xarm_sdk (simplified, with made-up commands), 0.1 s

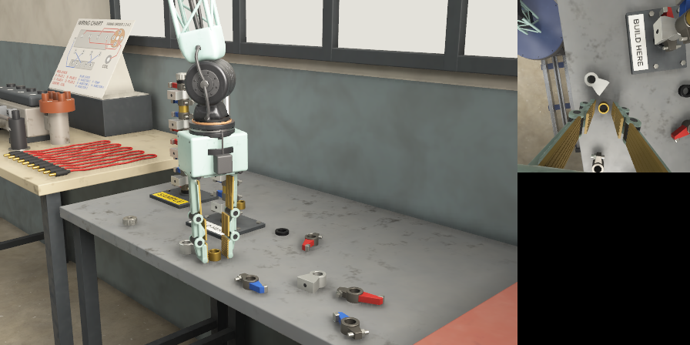R 462 -543 747, 0 0 -100, 96 -28 0, 42. Camera -299 -1497 1227, 66 71 -26, 73 -68 -1
arm.set_servo_cartesian([462.1, -543.2, 747.0, -180.0, -0.2, 74.0])
arm.set_gripper_position(201)

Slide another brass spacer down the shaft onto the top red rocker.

arm.set_servo_cartesian([462.1, -543.1, 747.1, -179.9, -0.2, 74.0])
arm.set_gripper_position(80)
